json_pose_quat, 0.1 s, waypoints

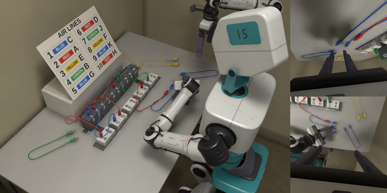R 306 -316 304, 0 0 -100, 0 -100 0, 128. L 382 -262 63, 43 -63 -64, 82 57 0, 35. Base. Camera -19 857 1173, 34 -60 -72, -87 -50 1
{"right": {"position": [0.306, -0.316, 0.304], "rotation": [0.000, -1.000, 0.001, 0.000], "gripper": 0.128}, "left": {"position": [0.382, -0.262, 0.063], "rotation": [0.373, 0.421, 0.803, -0.197], "gripper": 0.035}, "base": [0.000, 0.000, 0.000]}

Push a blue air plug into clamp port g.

{"right": {"position": [0.307, -0.317, 0.304]}, "left": {"position": [0.389, -0.252, 0.061], "rotation": [0.310, 0.598, 0.689, -0.268]}}
